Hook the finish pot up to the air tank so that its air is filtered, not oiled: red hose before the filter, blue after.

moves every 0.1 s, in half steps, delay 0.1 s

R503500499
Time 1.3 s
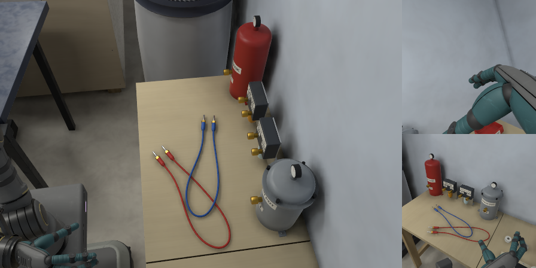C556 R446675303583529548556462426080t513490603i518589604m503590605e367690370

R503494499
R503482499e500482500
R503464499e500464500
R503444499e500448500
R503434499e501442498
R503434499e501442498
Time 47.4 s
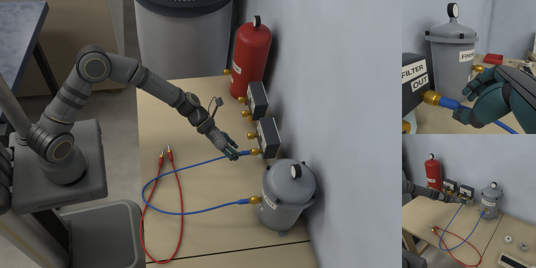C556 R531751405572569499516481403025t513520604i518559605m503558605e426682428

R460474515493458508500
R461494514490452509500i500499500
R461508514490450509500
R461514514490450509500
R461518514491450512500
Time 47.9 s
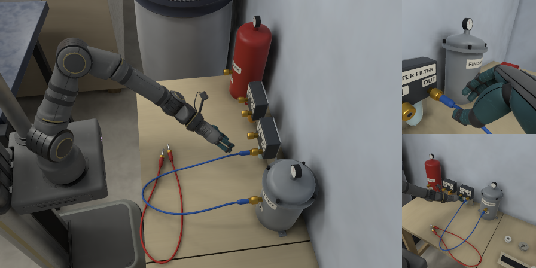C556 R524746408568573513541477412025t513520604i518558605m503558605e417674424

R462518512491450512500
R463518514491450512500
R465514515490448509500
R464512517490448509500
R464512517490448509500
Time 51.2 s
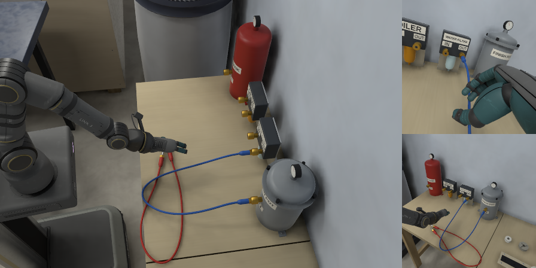C556 R482752406537584540591477465025t513520604i518558605m503558605e387664392

hold
hold
hold
hold
hold
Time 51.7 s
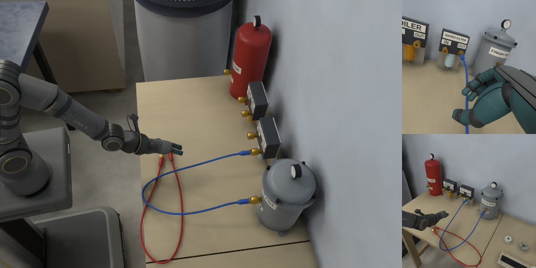C556 R481752405537584540591477465025t513520604i518558605m503558605e385664391

hold
R491518501499494502500
R479538505497486503500
R468560507496480505500
R458574510496474505500
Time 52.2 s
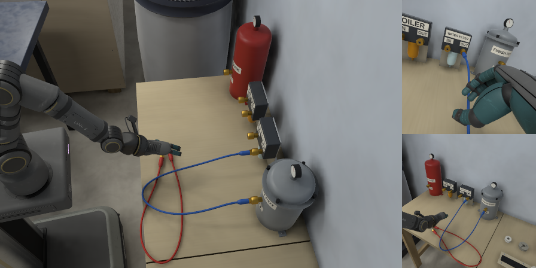C556 R479755406534585541592478468025t513520604i518558605m503558605e386664391

R454582511496472505500
R454584511496470505500
R458576510496474505500
R465562509496478505500
R476542506
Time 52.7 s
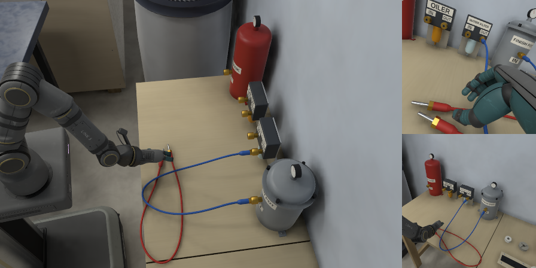C556 R470770408525587543597480485025t513520604i518558605m503558605e394668394

hold
hold
hold
hold
hold
R503512503500498500500
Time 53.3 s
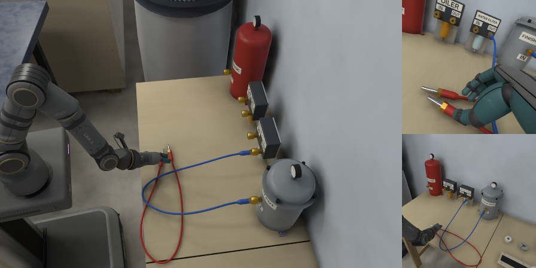C556 R468774408522587543598481490025t513520604i518558605m503558605e398670395

R504524508
R502534511
R502534511
R502532511
R501528509
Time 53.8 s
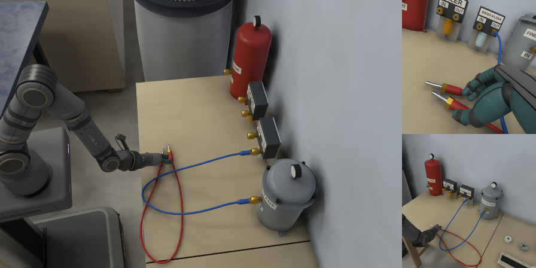C556 R468779410521587544598481491025t513520604i518558605m503558605e401673397

R502520507
hold
hold
Rt499501500i500498500m500497500
R502506501t499503500i500496500m500495500
Ri500496500m500495500
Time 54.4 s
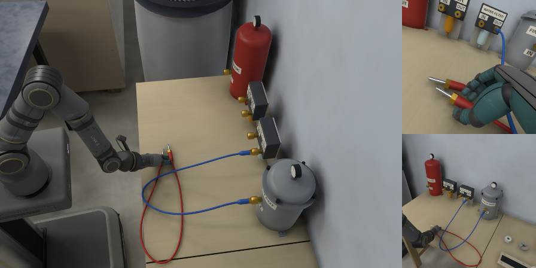C556 R468781411521587544598481491023t514522604i518557605m503558605e404675399

Rt499502501i500496500m500495500
Rt498502501i500496500m500495500
Rt498502500i500495500m500495500
Rt498504500i500495500m500495500
Rt498499500i500495500m500500499
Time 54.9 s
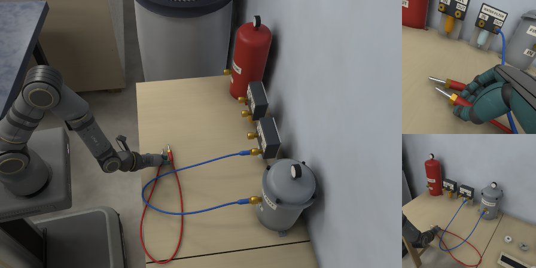C556 R468782411521587544598481491013t515525605i518551605m503551606e404675399

Rt499505499i499498499m500498499
Rt499511496i499495497m500497498
Rt500516495i499492496m500495498
hold
Rt500513496i500491497m500495498
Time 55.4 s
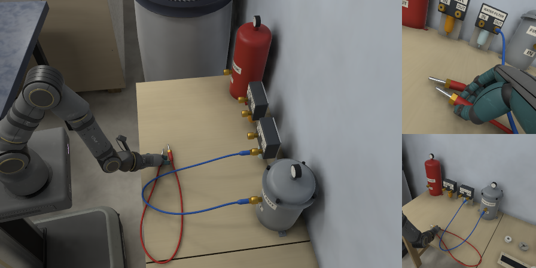C556 R468782411521587544598481491010t514527604i517550605m503550605e404675399

hold
hold
R500484506
R500464517499502502500
R502442537500510500500
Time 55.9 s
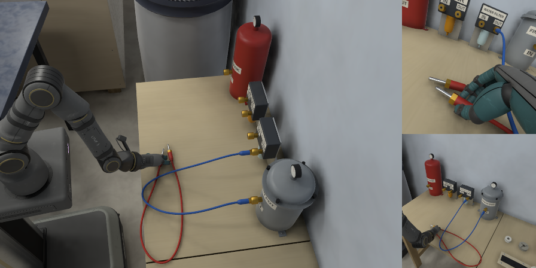C556 R468782411521587544598481491010t514527604i518550605m503550605e404675399

R502432554500520500500t500509497i499495498m501496499
R502436565500526500500
R502448565502528501500
R499466549502520501500
Rt500511497i500494498m500495498
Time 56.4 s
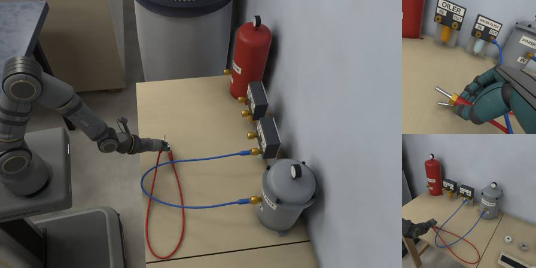C556 R469771420526588540596480480010t514527604i518550605m504550606e392668400

Rt501512496i500493497
R501498503t501514495i499492497m500494497
R502498501500502500500
hold
Rt501513496
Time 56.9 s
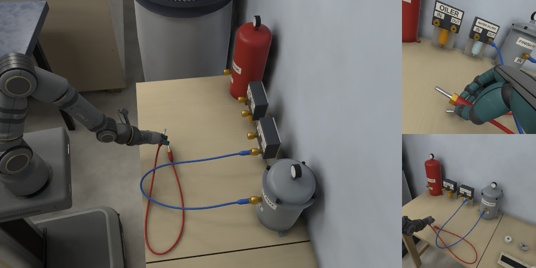C556 R469768424528587540595481475010t514527604i517549605m504550605e389668401

hold
hold
R501500498 B501500501
B509504511
B522510528
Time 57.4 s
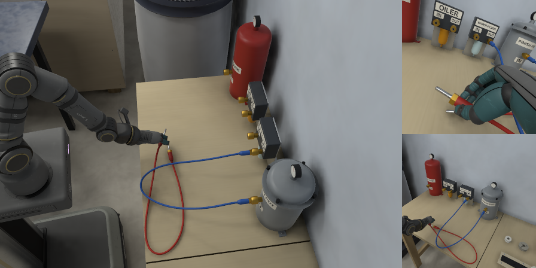C556 R469768424528587540595481474010t514527604i517549605m504550605e389668401

B536517546
Rt501509497i500495498m500496498 B544521557
B545521558
B538518549
Ri500495499 B526512533
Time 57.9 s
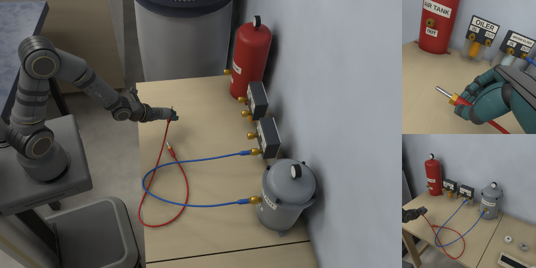C556 R475769454522587543598481489010t514527604i517550604m503550605e399668420

hold
hold
hold
hold
hold
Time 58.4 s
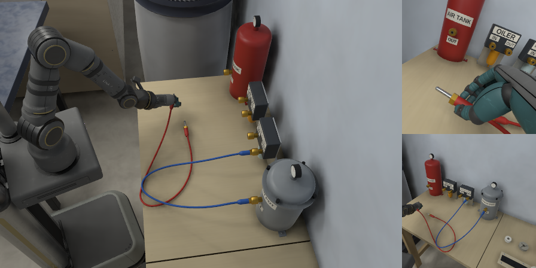C556 R475768465520587545598481495010t514527604i517550605m503550605e402668427

hold
hold
hold
hold
R507496505506506506500
R514494509510510512500
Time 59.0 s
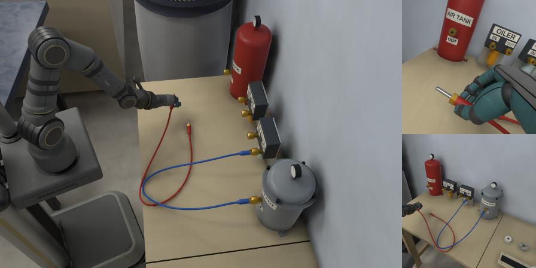C556 R475768465519587545598481495010t514527604i517550605m503550605e402668427

R522490516518518519500
R527488520525524526500
R529486525527528531500
R531486526528530534500
R530486528530528534500
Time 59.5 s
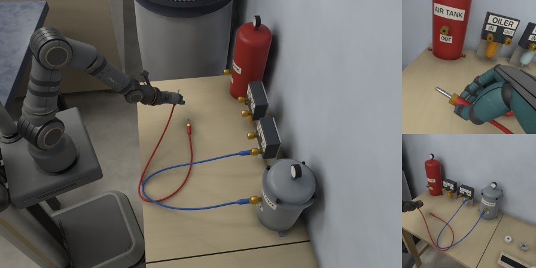C556 R479767469513583554598497480010t514527604i517550605m503550605e404668426

R533486527531530532500
R533486527531530532500
R533484527531530532500
R530484528530530534500
R530484528530530534500
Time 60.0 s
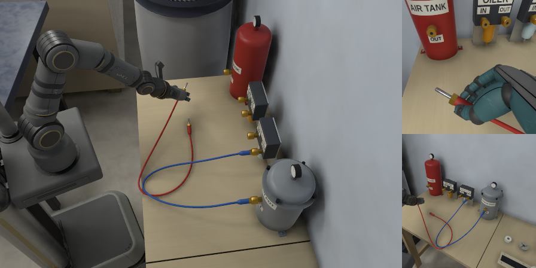C556 R485764475508574567590524464010t514527604i517550605m503550605e408669424

R530486528530530534500
R533486527531530532500
R533486527531530532500
R531486526531530532500
R531486526531530532500
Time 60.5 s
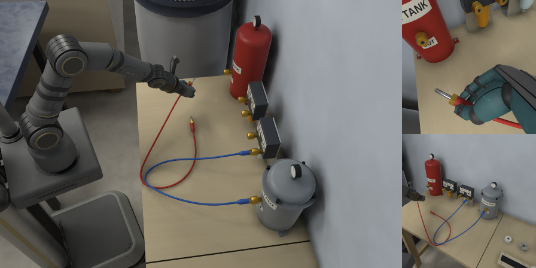C556 R491761481507561579573550454010t514527604i517550605m503550605e414671423

R531488526532530535500
R531488526532530535500
R532490524530530534500
R532490522531528532500
R535492521531530532500
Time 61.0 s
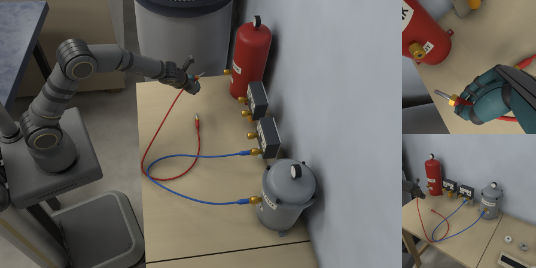C556 R497758487512546588550574455010t514527604i517550605m503550605e419675423

R536492519531530532500
R536494517531530532500
R538494514531528532500
R536498511529528532500
R533498508524524528500
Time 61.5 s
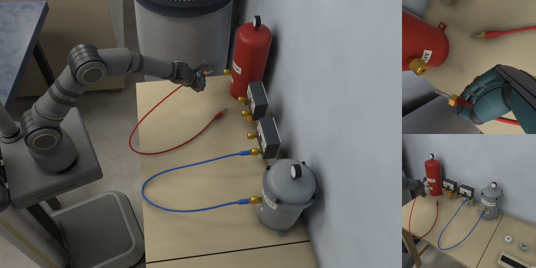C556 R504757491521532593524590464010t514527604i517550605m503550605e425679424

R526500505520520522500
R518500502
R508500501
hold
hold
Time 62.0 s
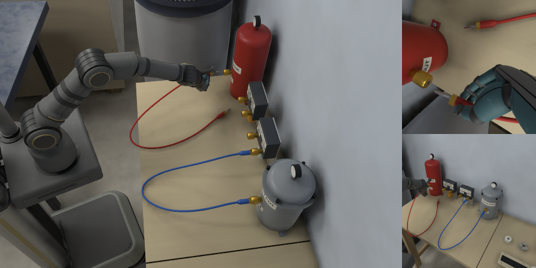C556 R508756492527525593509595472010t514527604i517550605m503550605e429683424

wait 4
R499498497
hold
hold
hold
R504498499501506503500
R506498500501512504500
R510498502501516504500
R510500502499516504500
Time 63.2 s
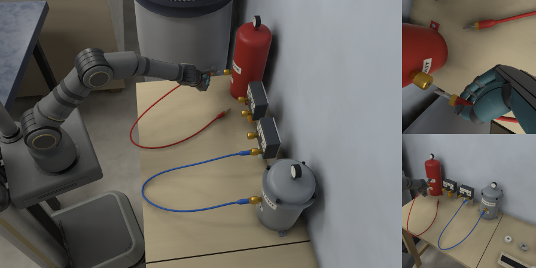C556 R508756491530525592507596472010t514527604i517550605m503550605e429683424

R512500502499512504500
R512500502499508502500
R514498503
R515500501
R513500500
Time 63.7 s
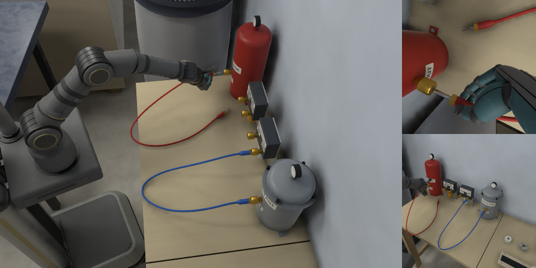C556 R511756492535526590504596471010t514527604i517550605m503550605e428684426

R513500500
R509498499
hold
hold
hold
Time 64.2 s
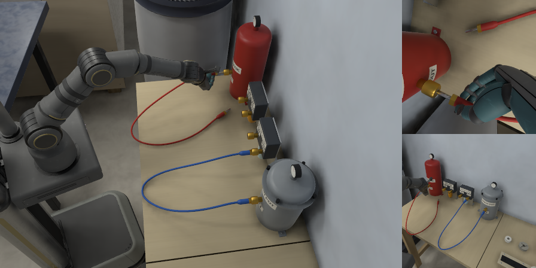C556 R513756492536526590504596471010t514527604i517550605m503550605e429685427

hold
Rt502513496i500490497m500494498
R502500501t502517494i500488495m500493497
R506498500t502518494m500492497
R510498502
R514496503
R516496504m501493497
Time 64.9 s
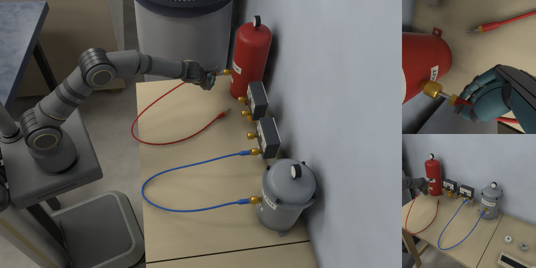C556 R513756492536526590504596471009t514527604i518548605m502549605e430686427

R518496504
R520496503t503521492i499488495m501492496
R522496504t504523490i499486494m501491495
R524498504t505526489i498485493m501490495
R519498505t505525489
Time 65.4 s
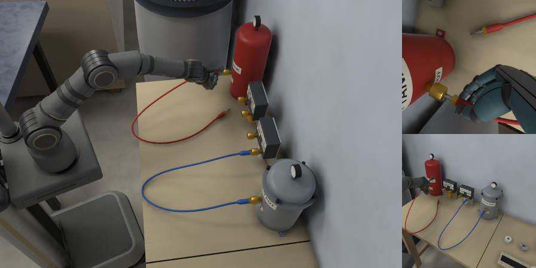C556 R516756493535526590503596471008t513528604i519548604m503550605e431688428

Rm501489495
Rt507525489i502484493
hold
hold
R502500507t503517493i502487495m501491496
R500500506t501506498i501496499m500497499
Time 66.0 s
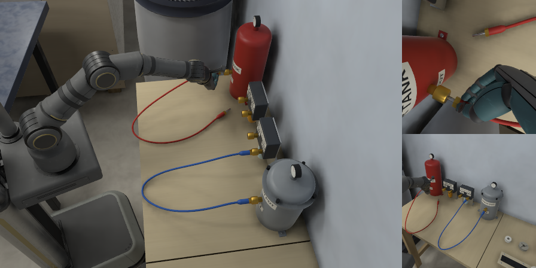C556 R517756492535526590504596471006t514530603i514548604m502550606e432689428

Rt499499500i499500500m500501500
R497500508t500499500i499501500m500501500
R487500506501506498500t500498500i499502500m500502500
R476500506501514496500t500498500i500502500m500502500
R466502505502520494500t499497500i500503500m500503500
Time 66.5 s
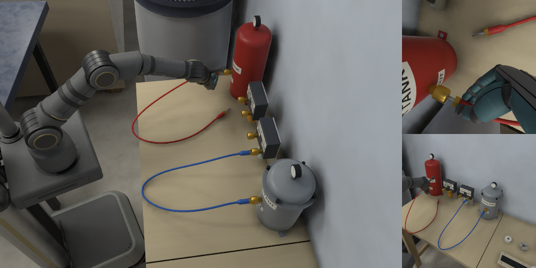C556 R517756493537526589504596471012t514527604i513551605m502553606e431688428

R463500502501524492500t499497499i500502499m500502499
R464502500501524492500t500498500
R462502499501524492500t499500501i503502500m501498499
R462502499501524492500t500504500i504499500m502497499
R465502498502524494500t501514497i503493499m501494499
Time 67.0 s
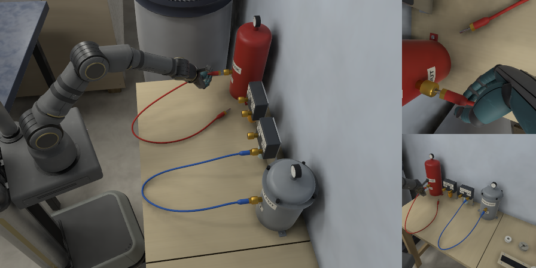C556 R510756493551523583504596471017t513525604i515555604m503554605e425682429

R475500497502518494500t502522492i501487496m501492497
Rt500497501i501503501m500501501
Rt499491503i501503502
Ri501505502m500501502
Rt499496501i500503501m500496501
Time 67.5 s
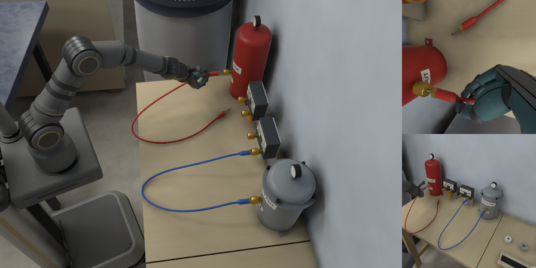C556 R507756493559520578505596472012t513528604i518553605m504552605e420679431

R500500500t500499500m500495500
Rm500494500
Rm500494500
Rt500505499i500496499m500499499
Rt501515495i500489497m500497497
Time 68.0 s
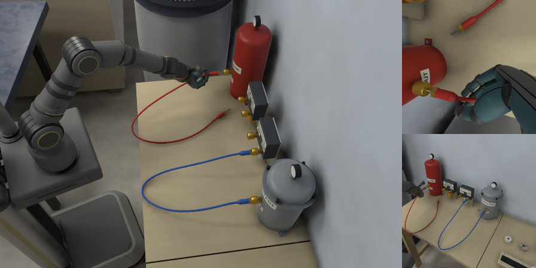C556 R506756493559520578504596472011t513526604i518556606m504544606e420679431

Rt500504500i500495500m500498500
Rt500501501i500497501
Ri500498501m500497501
Rt500502501i500495500m500496500
Rt500504501i500494500m500496500
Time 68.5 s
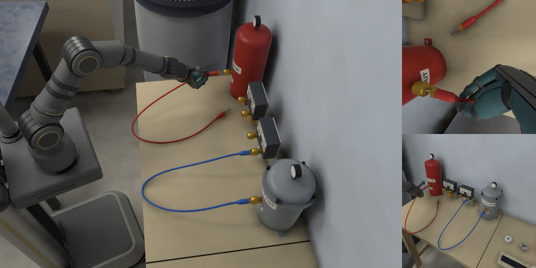C556 R506757493559520578504596472000t513532604i518549606m504541605e420679431

R503498499t500505500i500493500
R509498499t500507499i500494499
R516498502t501511496i499491497m500496498
R523498502t502522491i498484494m501493496
R528498504500500500500t503531485i498479490m501491494
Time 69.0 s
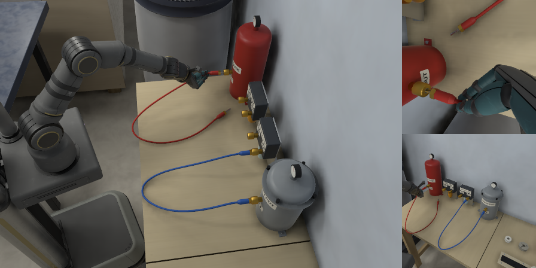C556 R506757493559521578504596472000t513532606i518545606m503538606e420679431

R532498505t504531485i499479490
R534498506m500492495
R538498505
R542496507
R547496506t503524489i499483492m501494496
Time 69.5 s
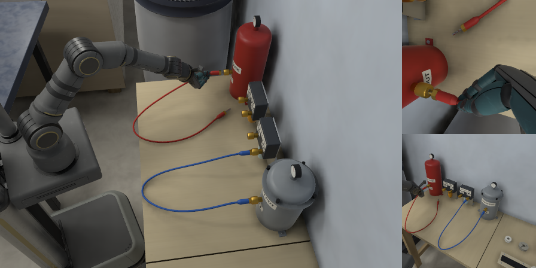C556 R508757493559521578503596471000t513535605i517545606m504537604e421681432

R542498507t502522491i499484493m501494497
R533494503t502521491m501495497
R532496505t502516494i501488495m501497499
Rt502510497i502491497m501498500
Rt502508497i501491497
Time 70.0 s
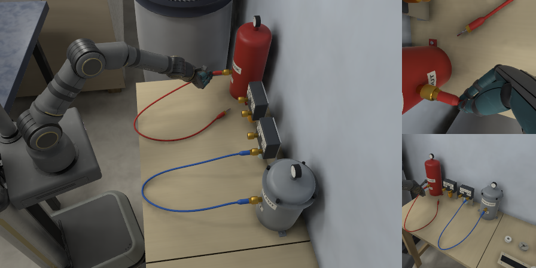C556 R511757493558521578503596471000t511536604i517546606m502538605e423683433

Rt503509497
Rt505510497i499488496m501496497
Rt505511497m501495497
Rt505512496i499486495m501494496
Rt505513496i499485495
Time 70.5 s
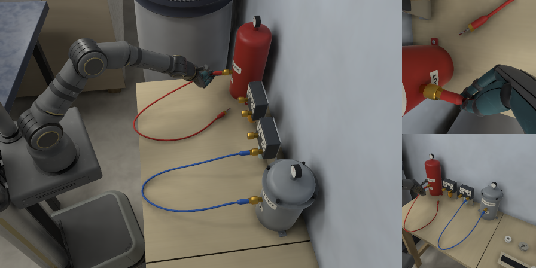C556 R513757494559521578503596471000t509537604i518548607m502541607e423683434

Rt505513495m502493496
R514496497t505511496i500487495m502495496
R504496495t504500499i500496498m501503498
R498496493t503488500i500506498m500511498
R494496494t503484500i500511499m500514500
R492492482t504483500i499510498m500513500
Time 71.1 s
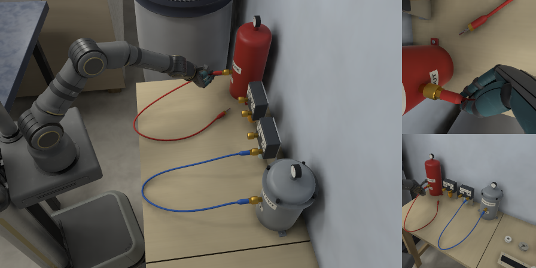C556 R512757494559521578504596471000t509535604i518550607m504545605e423683433

R487486465t502489500i499506499
R491480443494498498500t501496501i500501500
R495478426484494496500t500500501
R500484423474488495500
R506494432464484493500i500499500
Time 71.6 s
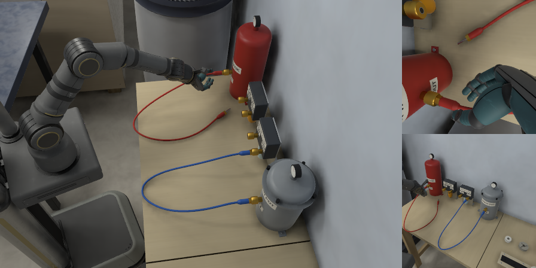C556 R511754487559522578505595469026t513519605i518559605m504558605e421678429

R510502442458482491500
R513508454455482490500
R513510458455480490500
R514510461455480490500
R514512462455480490500
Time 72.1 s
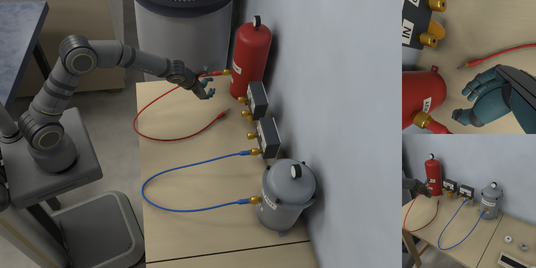C556 R512755476552539576515584447025t513520605i518558605m504558605e418677431

R514514462454480487500
R512514466454480487500
R513514469454480487500
R513514471455480490500
R514516473455480490500
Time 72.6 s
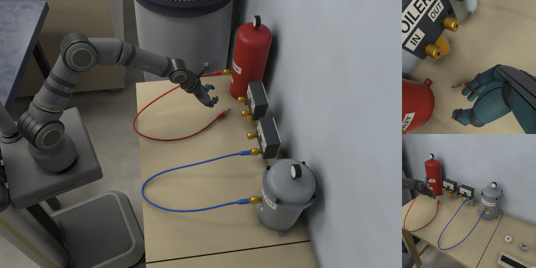C556 R514758469546557569530563428025t513520605i518558605m504558605e417680436

R513520475455480490500
R513522477453482489500
R513522481454480487500
R512522485454480487500
R511524487455480488500
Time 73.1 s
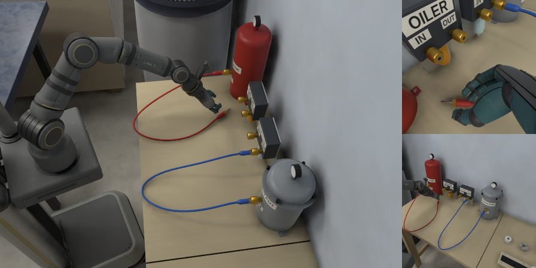C556 R517762464542573554544536418025t513520605i518558605m504558605e415685443

R512526491455480490500
R511528493455480490500
R511530498453480489500e491552542
R510532502455480488500
R511532506455482488500
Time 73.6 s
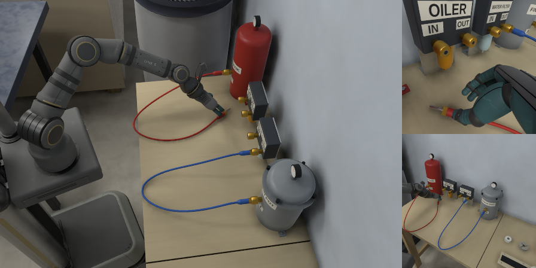C556 R519768462542583536557508418025t513520605i518558605m504558605e414693452

R509530505461484490500
R506526506467486492500
R504518506477490494500
R504510501
hold
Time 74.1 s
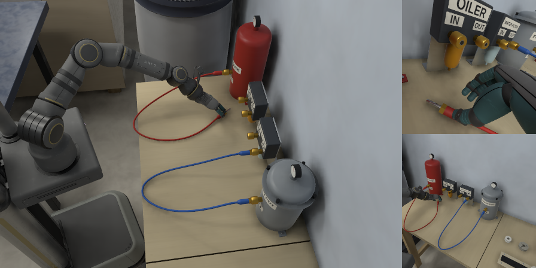C556 R520774463544588519565484426025t513520605i518558605m504558605e412704458

R503502499498498499500
hold
hold
hold
R504512501
